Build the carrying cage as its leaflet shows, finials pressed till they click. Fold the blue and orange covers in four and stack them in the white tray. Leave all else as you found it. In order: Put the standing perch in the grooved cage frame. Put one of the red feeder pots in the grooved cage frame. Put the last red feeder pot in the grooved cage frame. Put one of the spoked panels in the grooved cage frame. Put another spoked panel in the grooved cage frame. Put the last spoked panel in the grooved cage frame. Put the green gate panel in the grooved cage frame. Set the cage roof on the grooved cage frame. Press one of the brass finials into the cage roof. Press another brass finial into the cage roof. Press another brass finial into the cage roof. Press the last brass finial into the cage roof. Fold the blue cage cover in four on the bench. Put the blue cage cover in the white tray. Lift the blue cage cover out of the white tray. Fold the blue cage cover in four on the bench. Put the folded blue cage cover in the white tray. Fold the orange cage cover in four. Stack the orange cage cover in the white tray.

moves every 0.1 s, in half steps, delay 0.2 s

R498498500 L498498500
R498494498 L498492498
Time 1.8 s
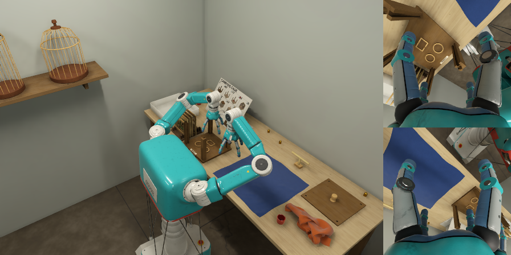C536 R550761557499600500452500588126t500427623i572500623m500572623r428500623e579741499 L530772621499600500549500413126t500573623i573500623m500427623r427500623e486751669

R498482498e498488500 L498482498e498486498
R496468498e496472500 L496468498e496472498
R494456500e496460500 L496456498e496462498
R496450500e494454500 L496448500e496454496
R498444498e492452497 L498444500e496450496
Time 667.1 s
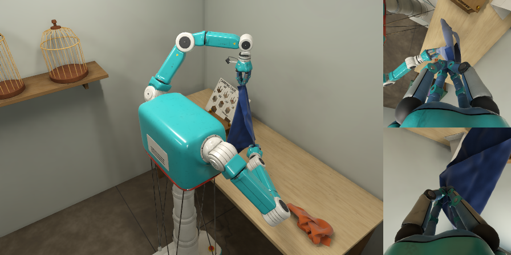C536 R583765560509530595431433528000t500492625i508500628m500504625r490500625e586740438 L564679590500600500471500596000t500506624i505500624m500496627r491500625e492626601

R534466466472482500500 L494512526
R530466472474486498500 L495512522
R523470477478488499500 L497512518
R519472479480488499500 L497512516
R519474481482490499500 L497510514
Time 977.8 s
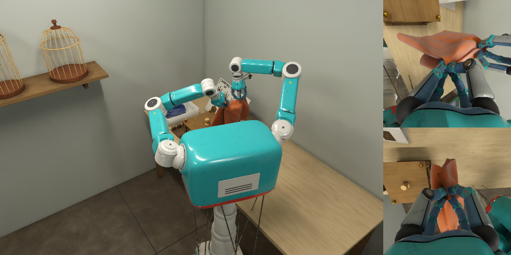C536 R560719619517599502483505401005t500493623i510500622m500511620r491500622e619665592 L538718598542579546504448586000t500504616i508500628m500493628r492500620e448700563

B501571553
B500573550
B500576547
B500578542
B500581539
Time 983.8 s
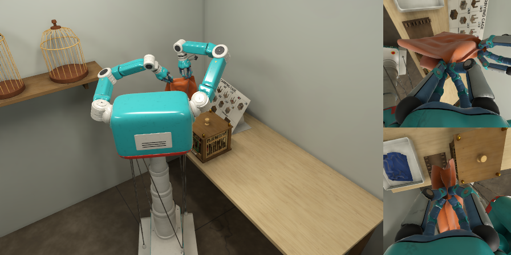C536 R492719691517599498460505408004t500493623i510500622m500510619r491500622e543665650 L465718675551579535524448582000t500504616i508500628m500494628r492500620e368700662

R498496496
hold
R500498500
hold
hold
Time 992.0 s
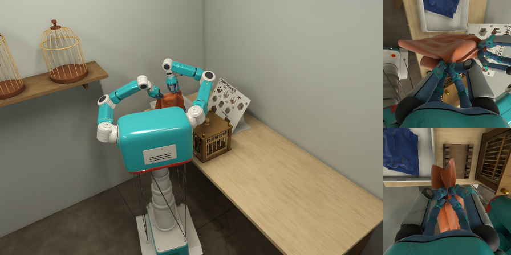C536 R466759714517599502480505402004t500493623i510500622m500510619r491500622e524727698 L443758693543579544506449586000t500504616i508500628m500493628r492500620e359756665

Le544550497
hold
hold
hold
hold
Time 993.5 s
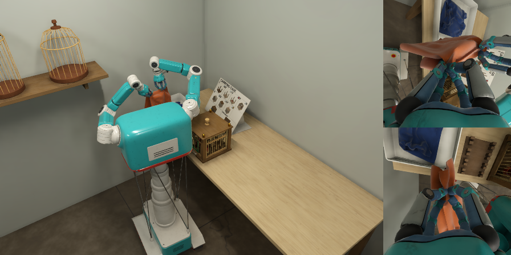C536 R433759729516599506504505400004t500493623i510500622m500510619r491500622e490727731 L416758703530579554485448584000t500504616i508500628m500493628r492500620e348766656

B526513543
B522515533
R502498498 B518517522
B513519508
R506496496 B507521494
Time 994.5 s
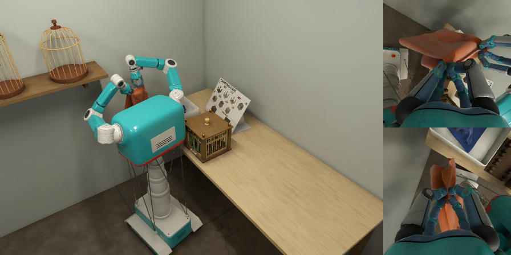C536 R397758739514599510528505404004t500493623i510500622m500510619r491500622e455727753 L386758710517579560466448578000t500504616i508500628m500493628r492500620e332766650

B523517421
R506496498 L506496498 B527514411
B530511402
B532509395
B533506392
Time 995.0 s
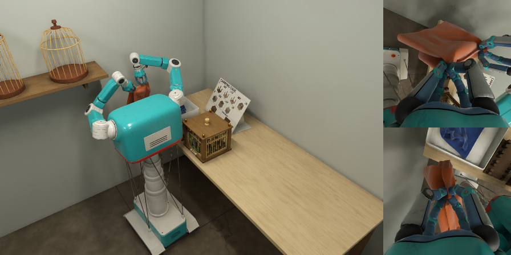C536 R407759750515599507513505401004t500493623i510500622m500510619r491500622e470727754 L392758723526579556478448583000t500504616i508500628m500493628r492500620e330766675

R502498498 B532503395
R502498500 L502498500 B532499400
B531496410
B529493423
B527490440
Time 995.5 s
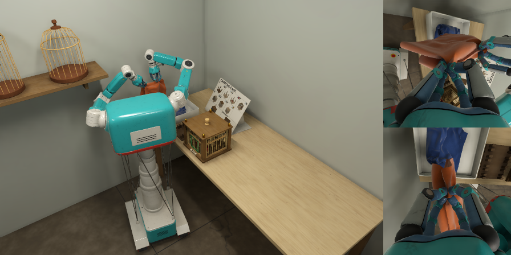C536 R437759761517599502480505402004t500493623i510500622m500510619r491500622e499727743 L414758741543579544506448585000t500504616i507500628m500494628r492500620e340766716

B524487460
R498498502 B520485476
L496496500 B515484486
R496496496 L496496496 B511483497
R496496494 B507482504
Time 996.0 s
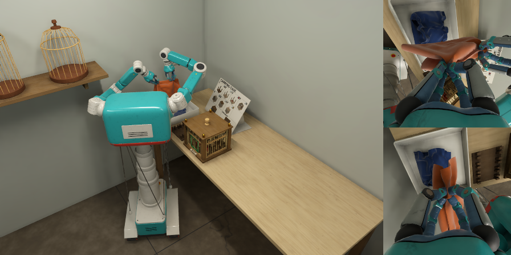C536 R460759764517599497456505410004t500493623i510500622m500510619r491500622e514727733 L433758750553579532527448581000t500504616i507500628m500494628r492500620e353766741

hold
hold
hold
hold
hold
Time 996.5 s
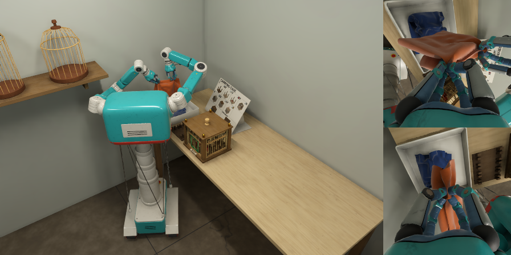C536 R460759765517599498456505410004t500493623i510500622m500510619r491500622e513727735 L432758751552579533527448581000t500504616i507500628m500494628r492500620e352766742

hold
B500500500
hold
hold
hold
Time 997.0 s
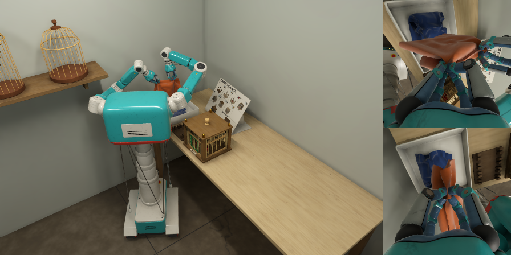C536 R460759765517599497456505410004t500493623i510500622m500510619r491500622e513727735 L432758751552579533527448581000t500504616i507500628m500494628r492500620e352766741

R500498500
hold
hold
hold
hold
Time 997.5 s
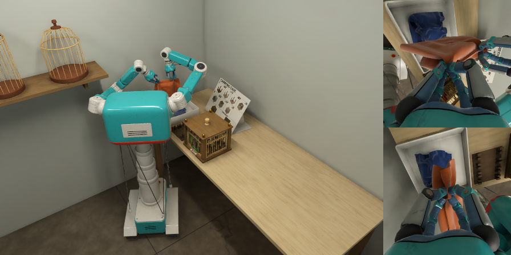C536 R460759765517599498456505410004t500493623i510500622m500510619r491500622e513727735 L432758751552579533527448581000t500504616i507500628m500494628r492500620e352766741

hold
hold
hold
hold
hold
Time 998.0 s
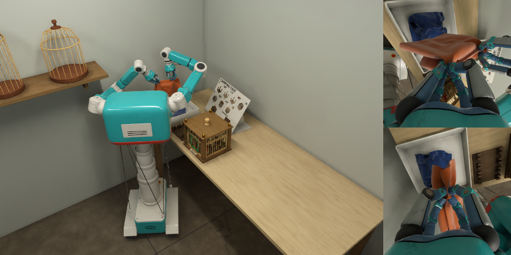C536 R460759765517599498456505410004t500493623i510500622m500510619r491500622e513727735 L432758751552579533527448581000t500504616i507500628m500494628r492500620e352766741

hold
hold
hold
hold
hold
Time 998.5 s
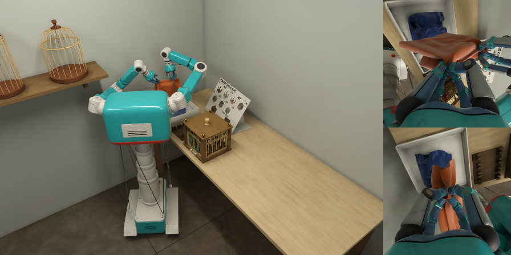C536 R460759765517599498456505410004t500493623i510500622m500510619r491500622e513727735 L432758751552579533527448581000t500504616i507500628m500494628r492500620e352766741

hold
hold
hold
hold
hold
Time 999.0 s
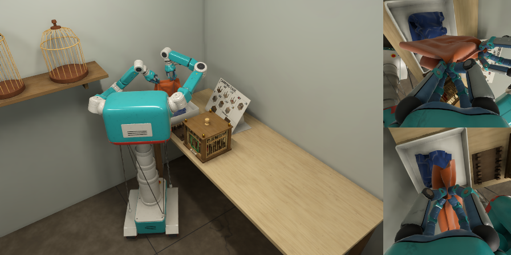C536 R460759765517599498456505410004t500493623i510500622m500510619r491500622e513727735 L432758751552579533527448581000t500504616i507500628m500494628r492500620e352766742

hold
hold
hold
hold
hold
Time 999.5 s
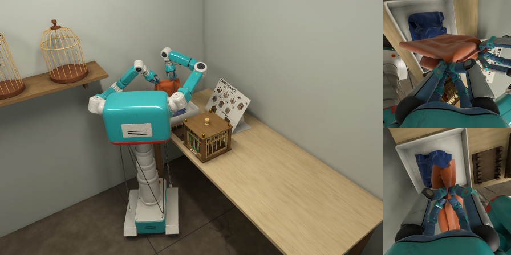C536 R460759765517599497456505410004t500493623i510500622m500510619r491500622e513727735 L432758751552579533527448581000t500504616i507500628m500494628r492500620e352766742

R502498498 L502498496
R504498496e504490494 L504498496498500500500e494490504
R508498495498500500500e509486491 L508498495494500500500e494482506
R512498493e511488489 L512498493492500499500e496484504
R516502493498500500500e513490487 L519500491490500499500e506488500
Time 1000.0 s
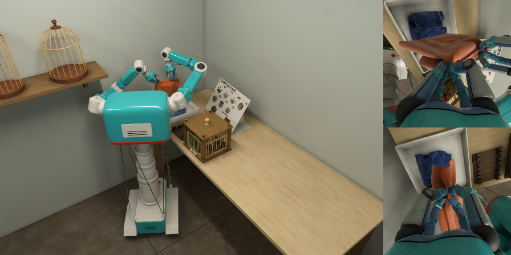C536 R460759765517599497456505410004t500493623i510500622m500510619r491500622e514725734 L433758751552579532527449582000t500504616i507500628m500494628r492500620e351764742

R521502491496500498500e515490485 L521502491488498499500e508490499
R525504488496500498500e519488481 L525504488484498499500e510488499
R529506484494500498500e521486477 L529506488482498497500e516492497
R533510482494502498500e524484473 L533510484480498497500
R533512480494502498500e524482471 L535512480476498498500
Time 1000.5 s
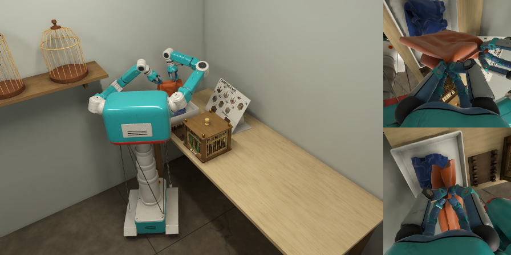C536 R466760763518598494457503410004t500493623i510500622m500510619r491500622e518722729 L438760749553582523525459588000t500504616i507500628m500494628r492500620e354761742

R533514478492500499500e526486472 L535514478474498498500
R536516474492500499500e526490472 L536516476476498496500
R536518474494500500500e524492471 L536518476480500497500
R532520474494500500500e526500474 L534520474484504499500
R530522474494502500500 L532522474486504499500
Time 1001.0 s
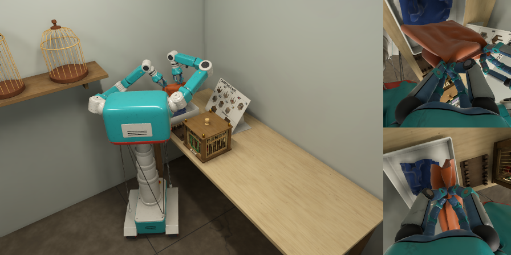C536 R475765757519597487456497410004t500493623i510500622m500510619r491500622e525719721 L448764743554584506523478595000t500504616i507500628m500494628r492500620e362764739

R530524472494502500500 L530524474486504499500i456500466
R526522476494500500500 L526522476488504499500e510508495
R521520477496500500500 L521520477490504499500e502498500
R517518479496500500500 L517518481490502499500e496496502
R515516483 L513516483492502499500e498500500
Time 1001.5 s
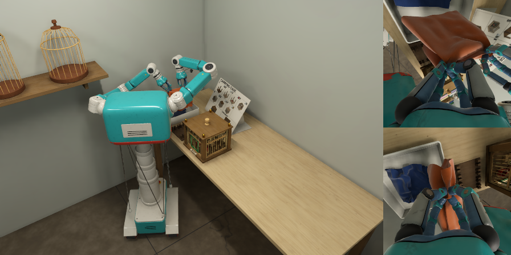C536 R483771751519596482456492411004t500493623i510500622m500510619r491500622e531721716 L456771737555583493527490596000t500504616i507500628m500494628r492500620e366766737

R511512487498502502500 L511512487494502500500e498500500
R507508488498502502500 L509508489494502500500e498500500
R505504490498500500500 L504504492e498502500
R504502494 L502502494498500500500e500502500
R502500496
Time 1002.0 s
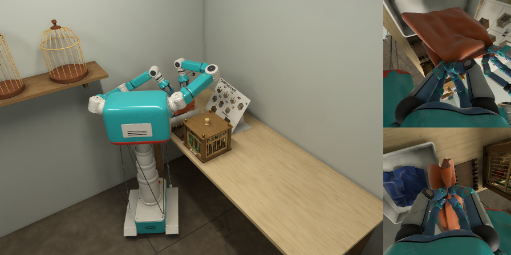C536 R486776747519596480455490411004t500493623i510500622m500510619r491500622e534723713 L459775733555583487528497596000t500504616i507500628m500494628r492500620e366766737

hold
L500498498
hold
hold
hold
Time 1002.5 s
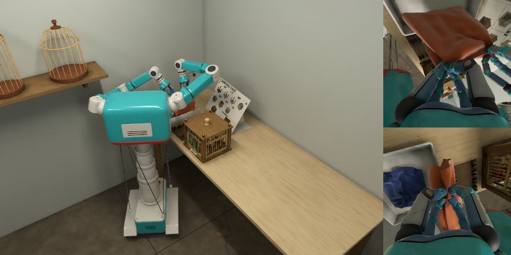C536 R487776746519596479455490411004t500493623i510500622m500510619r491500622e534723713 L459775733555582486528497596000t500504616i507500628m500494628r492500620e366766737

hold
hold
hold
hold
hold
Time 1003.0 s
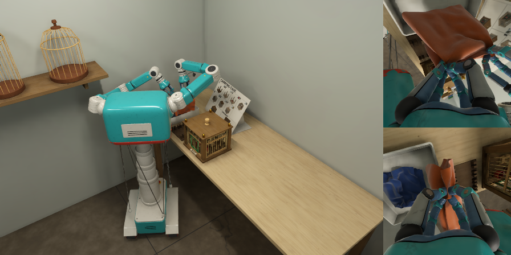C536 R487776746519596479455490411004t500493623i510500622m500510619r491500622e534723713 L459775733555582486528497596000t500504616i507500628m500494628r492500620e366766737

hold
R500500498 L500498498
R500502498 L500502498
R500506500 L500508498
R500510500 L500512498
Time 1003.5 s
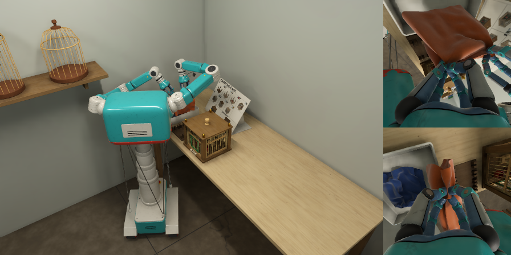C536 R486776746519596479455490411004t500493623i510500622m500510619r491500622e534723713 L459775733555582486528497596000t500504616i507500628m500494628r492500620e366766737

R500516500 L500516500
R500520498 L498520500
R498524500 L498524500498500502500
R498526502 L498526500
R500526502 L500526502
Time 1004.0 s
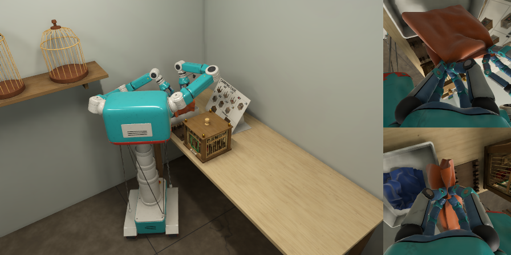C536 R486781747519596479455490411004t500493623i510500622m500510619r491500622e535725714 L459780733555582486528497596000t500504616i507500628m500494628r492500620e365769737

R500526502 L500526502500502502500
R498526504502500500500 L498526504
R496524506 L496526506502500502500
R496522508504500502500 L494524508502500504500
R495522510 L493520510502500504500
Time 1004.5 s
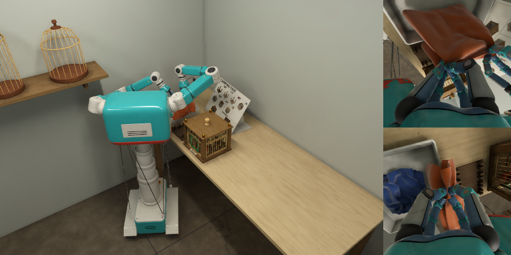C536 R486789748519596480455490411004t500493623i510500622m500510619r491500622e534728716 L459788734553583485529499596000t500504616i507500628m500494628r492500620e364773736

R493520514 L493518514502500504500
R489516517502500502500e489502515 L491518517504498506500
R489512521504500502500 L489514519504498506500
R489508521504500502500 L489508519504500506500
R489506521502500502500 L487504521504500506500
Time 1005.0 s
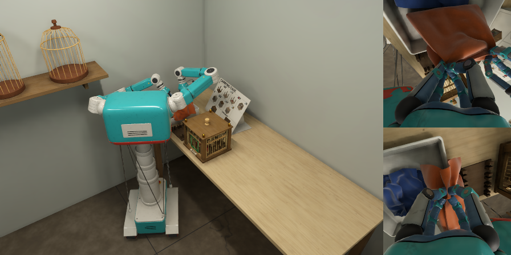C536 R484795752517597482456491411004t500493623i510500622m500510619r491500622e532730720 L457794738550586487528498596000t500504616i507500628m500494628r492500620e362774737

R487504523502500504500 L487504523504500506500
R487502523504500504500 L487504523504500506500
R487502523 L487502523504500506500
R487502521504500502500 L487502521506500506500
R489502519 L489502519504498506500
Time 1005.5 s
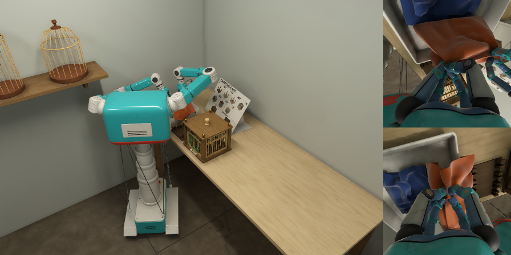C536 R480797758514598484456492411004t500493623i510500622m500510619r491500622e529731724 L453796745545589490529496596000t500504616i507500628m500494628r492500620e361772738

R491502515 L491502513504498506500
R493500512502502502500 L493500510
R496500508 L496500508502500502500
R498498504502500500500 L498498504
L498498500
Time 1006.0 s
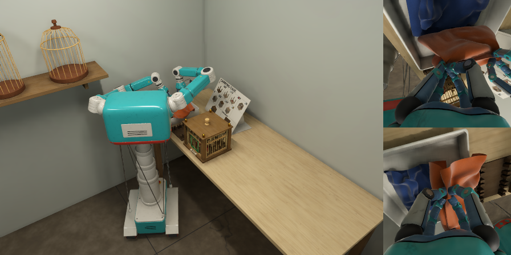C536 R478798763513598485455493411004t500493623i510500622m500510619r491500622e527733726 L451797749541591493528495596000t500504616i507500628m500494628r492500620e361770738

hold
hold
R500498498
hold
hold
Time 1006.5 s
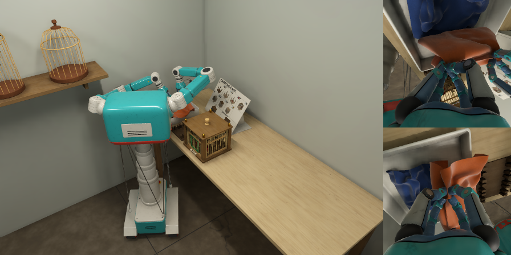C536 R477798764513598486456493411004t500493623i510500622m500510619r491500622e527733726 L450797750541591493528495596000t500504616i507500628m500494628r492500620e360770738

hold
hold
hold
hold
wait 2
Le498490504
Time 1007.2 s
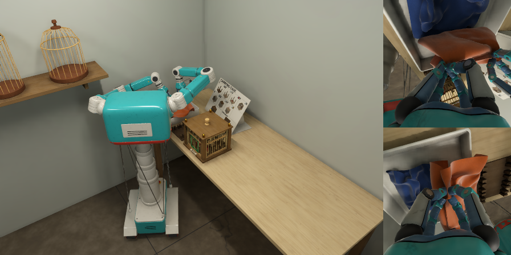C536 R477798764513598486456493411004t500493623i510500622m500510619r491500622e527733726 L450798750541591493528495596000t500504616i507500628m500494628r492500620e360770738

L500496498e494478508
L500496500e491472509
R498498502 L498496502
R496498506500500502500 L496498506502500502500
R493500510502500502500 L496500508502500506500
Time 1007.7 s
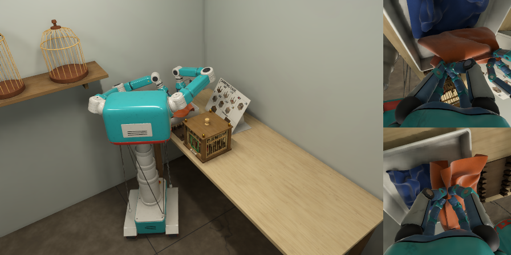C536 R477798764513598486456493411004t500493623i510500622m500510619r491500622e527733727 L450797750540591493528495596000t500504616i507500628m500494628r492500620e359766740

R493502514504500504500 L493502514501500508500
R491504519504500504500 L489504519503500510500
R486508525504500504500 L486508525505500510500
R484512529504500504500 L484512529505500510500
R484514529504500506500e485508515 L484514529505498508500
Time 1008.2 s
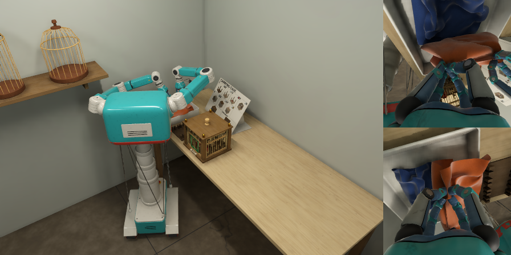C536 R475800769510599488456493410004t500493623i510500622m500510619r491500622e525735729 L448799755534594496528494596000t500504616i507500628m500494628r492500620e360763740

R484516529504500504500e481506517 L484516529505498508500
R484518529504500504500 L484518529505500508500
R486520529504500504500 L486520527503500508500
R486520529 L486520527503500508500
R486520527504500502500 L486522525503500508500
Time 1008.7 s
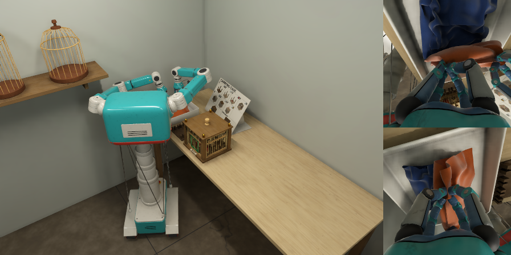C536 R470806778505599491456494410004t500493623i510500622m500510619r491500622e520738733 L443805764526597500528493596000t500504616i507500628m500494628r492500620e361763740

R486522525506500502500 L486522525504500506500
R488522525506500502500 L486522525504500506500
R486524525504500502500 L486524525504498506500
R486522525504502502500 L486524525504498506500
R488524525506502502500 L489524523502500506500
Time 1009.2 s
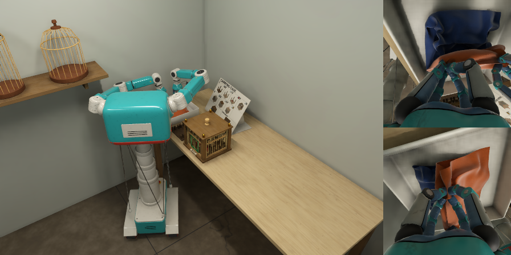C536 R467812784503600494457496410004t500493623i510500622m500510619r491500622e515742737 L440811771520598503528491596000t500504616i507500628m500494628r492500620e362763739

R489524523 L489524523502500506500
R489524523504500502500 L489524523502500506500
R489524521 L489524521
R491522517504500502500 L491522517502500504500
R493518514 L491518513
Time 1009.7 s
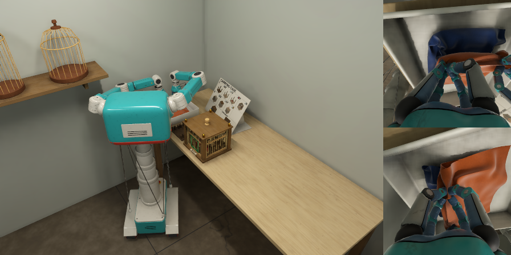C536 R463820791502600497456498410004t500493623i510500622m500510619r491500622e510748741 L436819778515599504529492595000t500504616i507500628m500494628r492500620e366765738

R495512512 L493512510
R496506508 L496508506
R498502504502500500500 L498504504500500502500
hold
hold
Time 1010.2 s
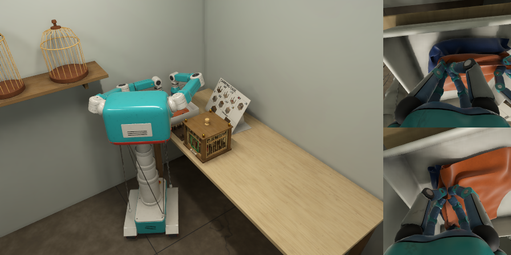C536 R462823794501600498456499410004t500493623i510500622m500510619r491500622e508750742 L435823781514599504529492595000t500504616i507500628m500494628r492500620e368766737

hold
hold
hold
hold
hold
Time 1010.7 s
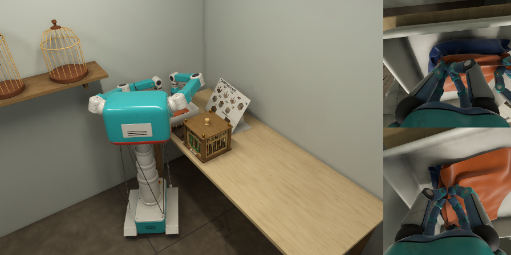C536 R462824794501600498456499410004t500493623i510500622m500510619r491500622e508750742 L435823781513599504529492595000t500504616i507500628m500494628r492500620e368766736

R500498498498500500500 L498498498500500498500
R500500500496500498500 L498500500498500496500
R498502504492500496500 L496502502495500492500
R496504506489500491500 L496506504493502488500
R496504508487500491500 L496506506493502484500
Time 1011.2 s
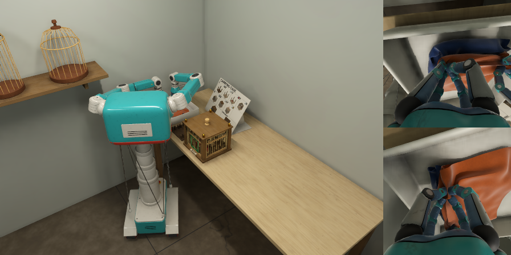C536 R462824795502600495456497410004t500493623i510500622m500510619r491500622e505751743 L435823781516599503528493596000t500504616i507500628m500494628r492500620e367767737

R496504508487500491500 L494506506493500484500
R498504504489500491500 L496504504493500488500
R498502502492500494500 L498502502495500492500
L500500500498500496500
hold
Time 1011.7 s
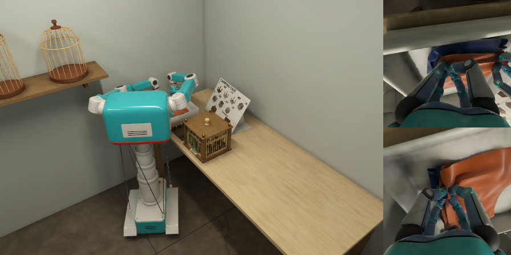C536 R461826796510598484456490411004t500493623i510500622m500510619r491500622e496754746 L434825782528596496528495596000t500504616i507500628m500494628r492500620e363770738

hold
hold
hold
Rt500521485i472500479m500481487r527500480 L498498498t500496497i458500468m500542468r521500484
R502496500t500509492i485500489m500491494r514500490 Lt500504502i474500483m500526483r510500493
